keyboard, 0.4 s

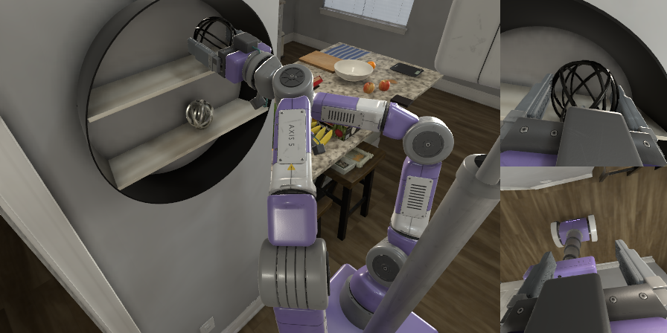R 124 631 690, 0 100 0, 72 0 69, 94. L -80 232 649, -68 -14 72, 72 0 69, 89. Camera 2006, -1 67 74, 100 1 0

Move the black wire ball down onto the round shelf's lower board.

L> d26 f29 s73 x5
